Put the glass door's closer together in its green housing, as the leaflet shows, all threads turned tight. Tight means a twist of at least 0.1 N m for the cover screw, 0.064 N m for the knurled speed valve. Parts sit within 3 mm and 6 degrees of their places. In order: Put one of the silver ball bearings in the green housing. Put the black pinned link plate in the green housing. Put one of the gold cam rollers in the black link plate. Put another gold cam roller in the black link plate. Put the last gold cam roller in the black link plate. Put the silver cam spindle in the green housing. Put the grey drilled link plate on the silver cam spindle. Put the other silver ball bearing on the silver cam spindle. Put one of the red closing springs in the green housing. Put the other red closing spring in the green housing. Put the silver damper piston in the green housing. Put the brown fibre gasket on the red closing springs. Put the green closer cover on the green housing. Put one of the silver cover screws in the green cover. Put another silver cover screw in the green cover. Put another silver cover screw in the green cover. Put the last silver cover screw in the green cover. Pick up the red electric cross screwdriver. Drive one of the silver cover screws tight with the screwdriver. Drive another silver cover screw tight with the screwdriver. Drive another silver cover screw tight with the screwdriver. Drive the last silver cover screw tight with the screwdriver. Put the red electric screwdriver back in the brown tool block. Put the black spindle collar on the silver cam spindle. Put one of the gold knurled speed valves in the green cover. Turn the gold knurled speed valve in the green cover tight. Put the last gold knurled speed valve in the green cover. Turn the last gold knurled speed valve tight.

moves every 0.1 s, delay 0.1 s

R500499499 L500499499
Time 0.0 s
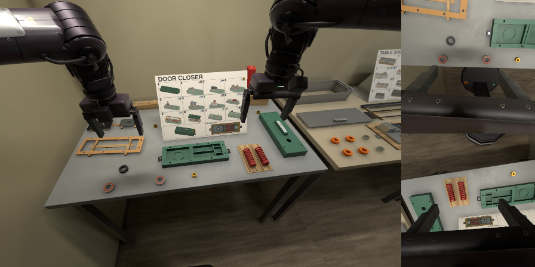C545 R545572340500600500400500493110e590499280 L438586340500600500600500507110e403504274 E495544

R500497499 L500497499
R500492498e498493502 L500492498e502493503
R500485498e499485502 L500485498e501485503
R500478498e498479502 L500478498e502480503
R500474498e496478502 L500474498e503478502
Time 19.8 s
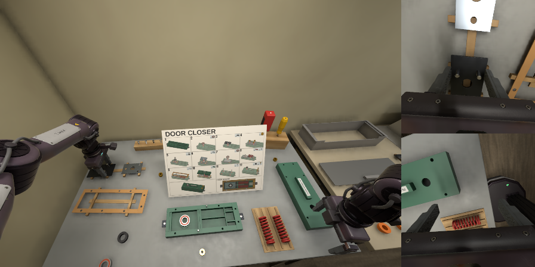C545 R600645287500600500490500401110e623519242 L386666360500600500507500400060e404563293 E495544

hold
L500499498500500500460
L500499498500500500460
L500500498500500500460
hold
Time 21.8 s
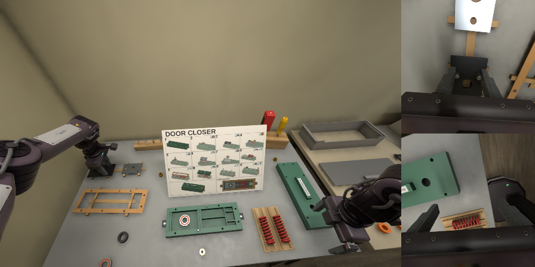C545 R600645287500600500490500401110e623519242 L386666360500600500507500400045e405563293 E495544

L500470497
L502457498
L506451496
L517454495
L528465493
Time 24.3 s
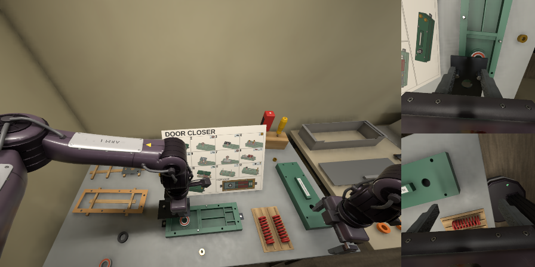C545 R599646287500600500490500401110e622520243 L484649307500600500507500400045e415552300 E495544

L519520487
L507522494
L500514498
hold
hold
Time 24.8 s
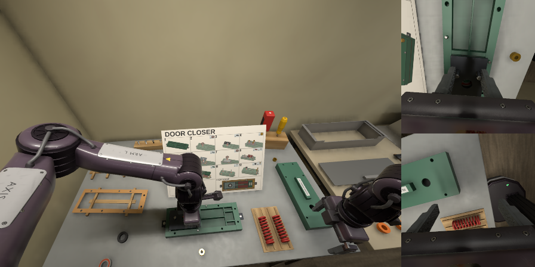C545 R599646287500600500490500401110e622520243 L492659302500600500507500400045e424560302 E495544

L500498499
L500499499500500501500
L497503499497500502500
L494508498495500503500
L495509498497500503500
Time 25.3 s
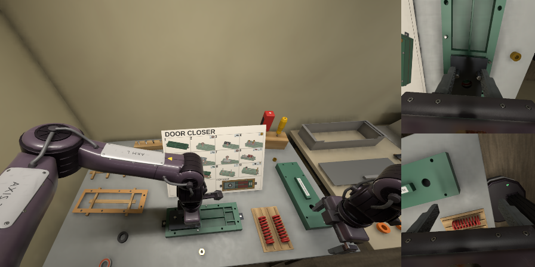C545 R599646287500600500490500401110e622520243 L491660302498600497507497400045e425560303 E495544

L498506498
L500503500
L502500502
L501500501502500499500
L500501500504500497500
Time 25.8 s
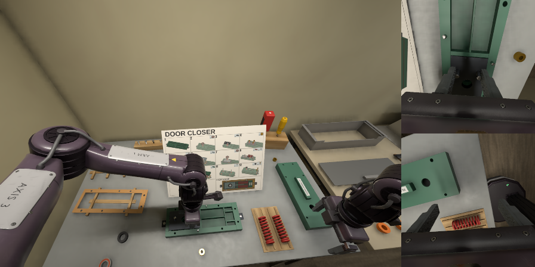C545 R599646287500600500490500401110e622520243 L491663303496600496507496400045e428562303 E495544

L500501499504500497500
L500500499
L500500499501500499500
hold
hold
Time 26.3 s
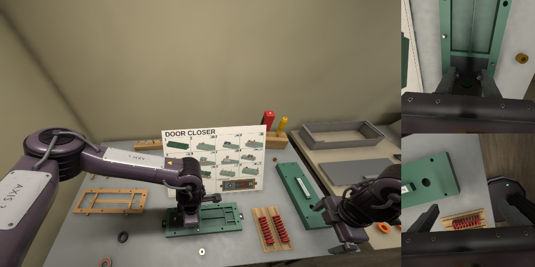C545 R599646288500600500490500401110e623520243 L491664302499600500507500400045e425563302 E495544

L500500499500500500510
L500500499500500500508
hold
hold
hold
L498499498
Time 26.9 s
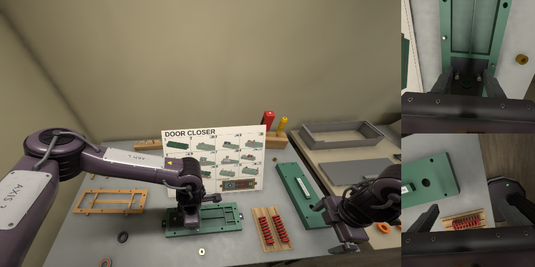C545 R599646288500600500490500401110e622520243 L491664303499600500507500400055e425563302 E495544

hold
hold
hold
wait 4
L498500500
hold
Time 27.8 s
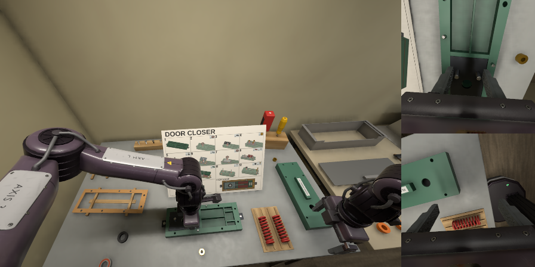C545 R599646287500600500490500401110e622520243 L491664302499600500507500400053e425563302 E495544

hold
hold
R499498513500496500460 L499486499e500491501
R498497529500491500460 L498473499e498481502
R498497540500486500460 L494470502e492482500
R497497546500484499500 L489474503e488484498
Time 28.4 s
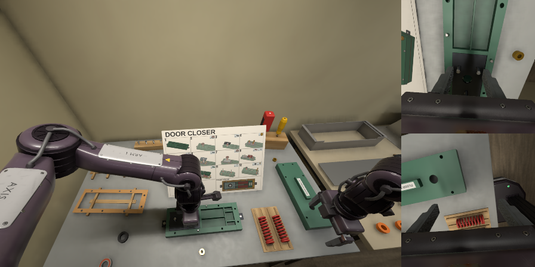C544 R599645294500600500496500400110e624525245 L491659303499600500507500400053e424559303 E495544

R497497536500488499460 L486483504e488488497
R499497520500494500460 L486493503e490494497
R500497513501496500461 L487497502
R500497511501496499500e499549500 L487497502e495499497
R499498511500495500500e497537506 L487498503e491499495
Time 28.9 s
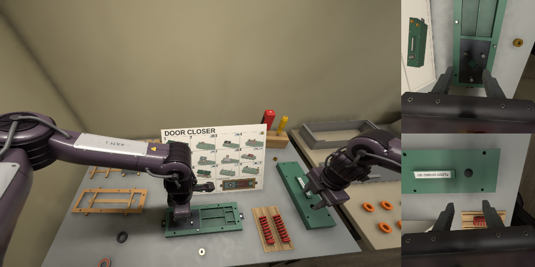C545 R599642311499600500516500401044e628549248 L484649305499600500507500400053e417551300 E495545

R498499513500495500500e496520511 L487499504
R498499514500495499500e496512514 L486499504
R498498515500495499500e496507516 L485498504
R498498518500494500500e495504519 L482498505
R499497519501494500500e495502518 L481498505
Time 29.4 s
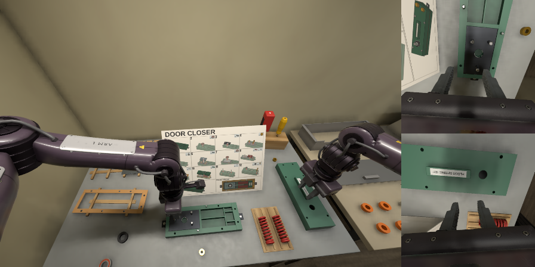C545 R598644319500600500525500403034e627561254 L477650308499600500507500400053e410552298 E495544

R499497520501493500500e494500520 L481498505
R499497520500493500500e493501521 L481499505
R498497527500492500500e490500527 L474498507
R497497539501487500500e484500538 L462497512
R497495550501484499500e478498544 L453496516
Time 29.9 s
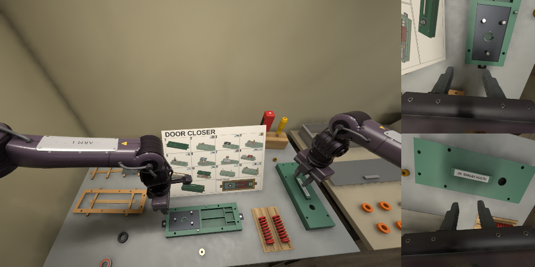C545 R598643332499600500538500408034e623561265 L466649312499600500507500400053e401550293 E495544

R497495553500483499500e471498548 L450497517
R496495553500483500500e465493550 L450497516
R496498552501483500500e460487548 L451496515
R498501548501484499500e453488545 L451496515
R499508538501487499500e451495540 L450496515
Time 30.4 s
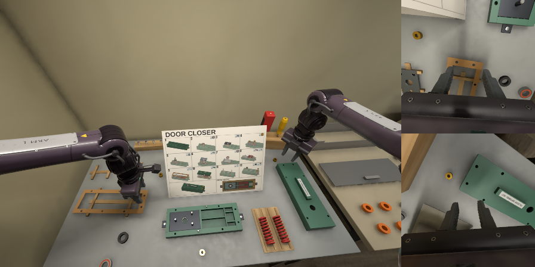C545 R598642361499600499566500425034e608557290 L440647321500600500507500400053e387547280 E495544

R499519526501492500500e453507530 L451496516
R499535512501496500500e462518520 L451496516
R499543502e469526512 L456496514
R499539498e472527508 L464496512
R499527496501500500500e478523505 L475498508
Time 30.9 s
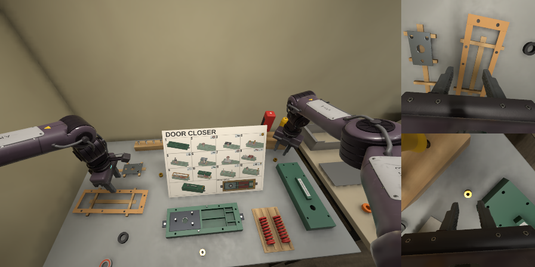C545 R598655374500600500576500435034e588561304 L413646330500600500507500400053e381545271 E495544

R500512496e486513503 L488499503
Re492505502
L501499498
R499499496
hold
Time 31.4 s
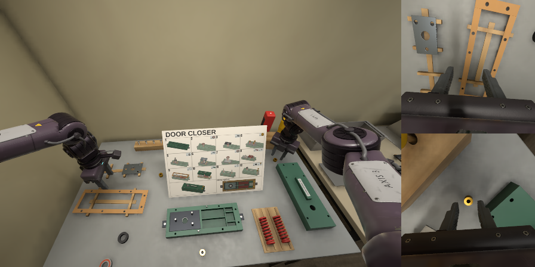C545 R598663374500600500576500435034e583567305 L407645333500600500507500400053e380545270 E495544

hold
hold
hold
L501499499
hold
L501499499
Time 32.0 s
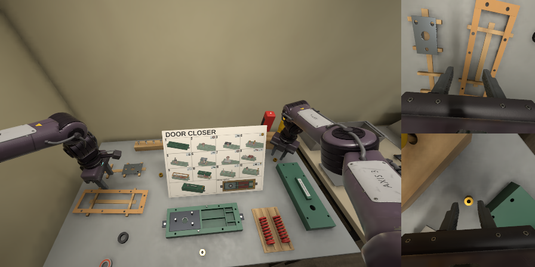C545 R598663374500600500576500435034e582567305 L407645333499600500507500400053e380545271 E495544

hold
hold
R500508495e488508503
R500517495e480515503
R499516496500500500500e480516502
R499511496e486512501
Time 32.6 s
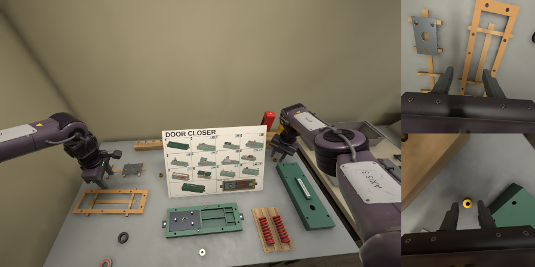C545 R598667374500600500576500435034e578570306 L407645333499600500507500400053e380545271 E495544

R499505496
hold
hold
R500498496500500500466
hold
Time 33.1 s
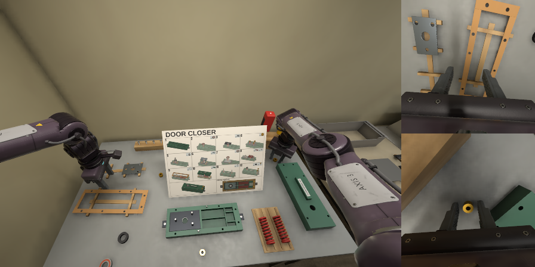C545 R598670374500600500576500435034e575573306 L407645333499600500507500400053e380545271 E495544

hold
hold
hold
hold
hold
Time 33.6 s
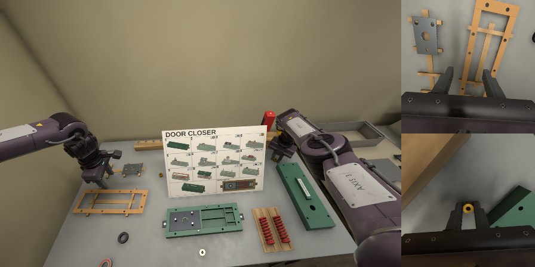C545 R598670374500600500576500435018e575573306 L407645333499600500507500400053e380545271 E495544

hold
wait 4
R499494496e499496500 L500495498e502497503
R499486496e499489500 L500487498e502489503
R499478495e500482500 L500480499e502482503
R499473495e502478500 L501474499e502479503
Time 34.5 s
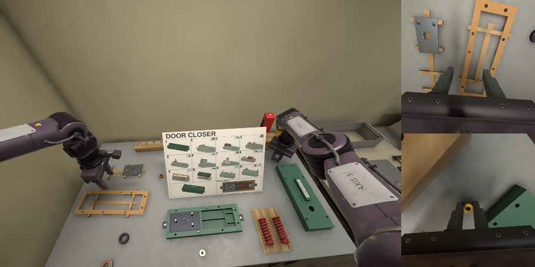C545 R598670374500600500576500435017e575573306 L407645333499600500507500400053e380546270 E495545

R499475495e500479500 L501476499e502481503
R499478495e498481500 L500479498e502482503
R499479496e498481500 L500480498e502480504
R499479496e497482500 L500480499e503480504
R499479495e497483500 L500480499e503481504
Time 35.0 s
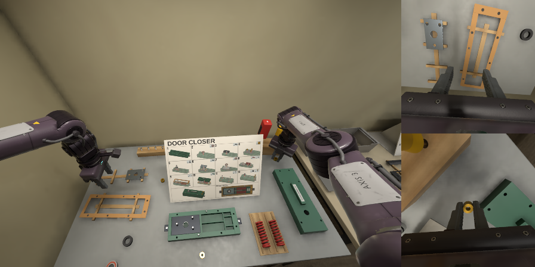C545 R598669374500600500576500435017e577572306 L407643333499600500507500400053e380545270 E495544

R499479495e497483500 L500481499e502482504
R500483495e495485500 L500485499e503483505
R500491496e493492500 L500492498e503489505
R499497496e495499500
Re497502500
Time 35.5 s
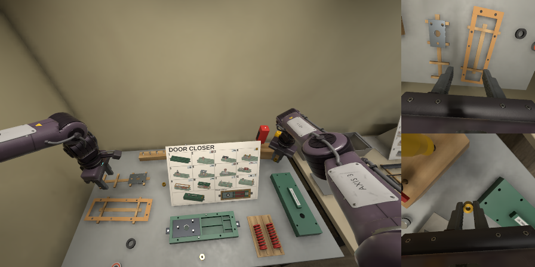C545 R598670374500600500576500435017e576573306 L407646333499600500507500400053e380545270 E495544

hold
L501498499
R499498495
R499500488e515495497
R497499482e535488491
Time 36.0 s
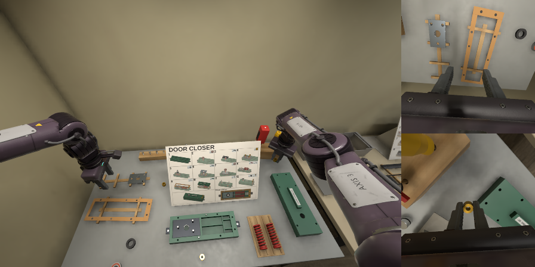C545 R598671374500600500576500435017e576573306 L407645333499600500507500400053e380545270 E495544

R497495481e539487487
R496495478
R492497471
R488498464
R484498459
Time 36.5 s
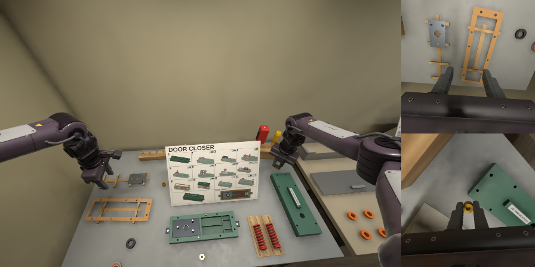C545 R595670362500600500575500434017e598566297 L407645333499600500507500400053e380545270 E495544

R479497455
R475498454
R471499456
R467501458
R463500463
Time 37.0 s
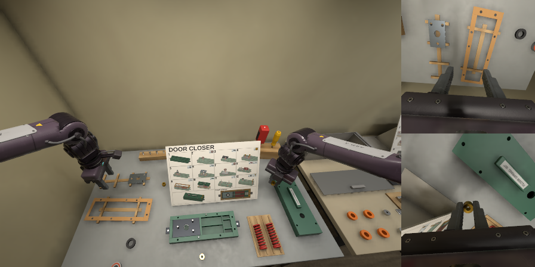C545 R582669339500600500576500434017e613564282 L407645333499600500507500400053e380545271 E495544

R459500467
R456500471e493502509
R454500475
R453500479
R451500481
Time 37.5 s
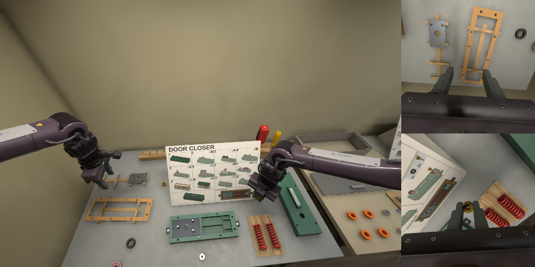C545 R558669323500600500576500435017e612565283 L407645333499600500507500400053e380545271 E495544

R451500484
R451500486
R450500488
R449500489
R450500489e459510522
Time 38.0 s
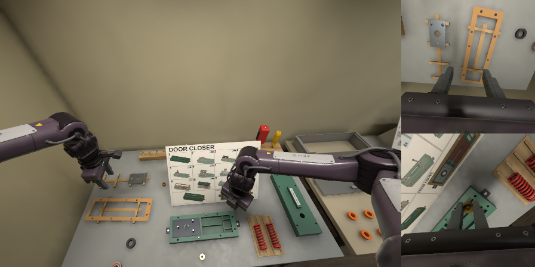C545 R530670316500600500576500435017e598572295 L407645333499600500507500400053e380545271 E495544

R451500489e458509519
R450500489e454505518
R450500488e451500517
R451499487e451499513
R452499485e450496510
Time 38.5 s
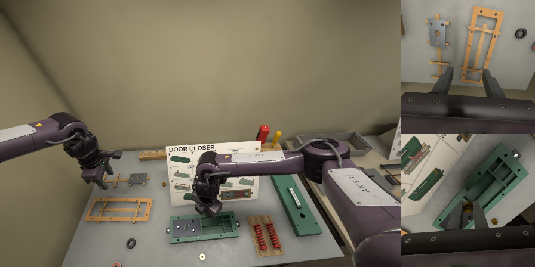C545 R502670310500600500576500435017e574576305 L407645333499600500507500400053e380545271 E495544

R453500483e450497506
R457502483e455503500
R463506482
R474512485
R487519491
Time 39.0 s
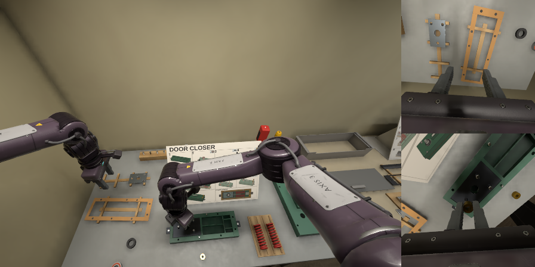C545 R479672301500600500576500435017e549577308 L407645333500600500507500400053e381545271 E495544

R496518497
R500509499
hold
hold
hold
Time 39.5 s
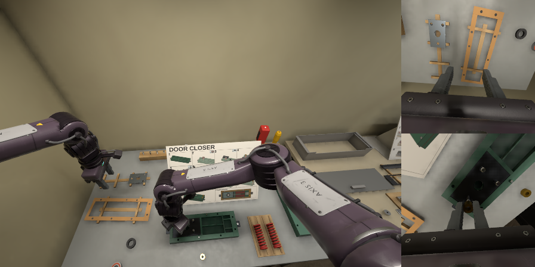C545 R476679300500600500576500435017e544581305 L407645333499600500507500400053e381545271 E495544

hold
L501499499
R502499499
R503499499
hold
hold
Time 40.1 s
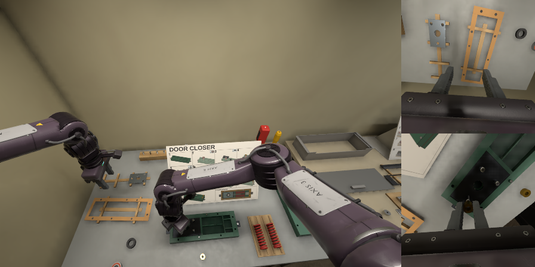C545 R476678300500600500576500435017e544581305 L407645333500600500507500400053e381545271 E495544

hold
R501504499
R502508500
R502507500
R502505500
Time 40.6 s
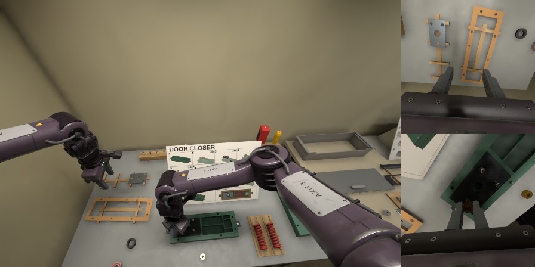C545 R477681301500600500576500435017e544581305 L407645333500600500507500400053e381545271 E495544

R501504499
R501503499
R501502499
hold
hold
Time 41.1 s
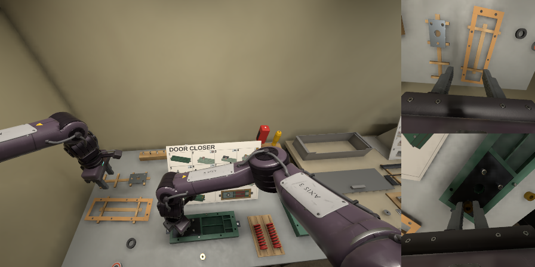C545 R477683301500600500576500435017e544583304 L407645333499600500507500400053e381545271 E495544

hold
R501505499
R501510499
R501510499
R501507499
hold
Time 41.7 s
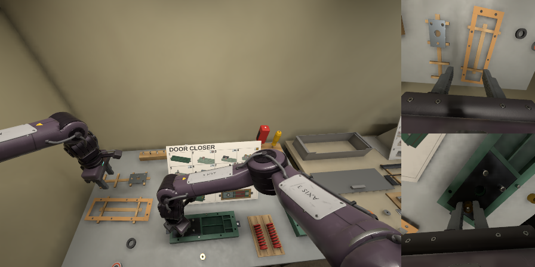C545 R477686301500600500576500435017e543584303 L407645333499600500507500400053e381545271 E495544

R501500499
hold
hold
R501500499500500500510
R501500499500500500509
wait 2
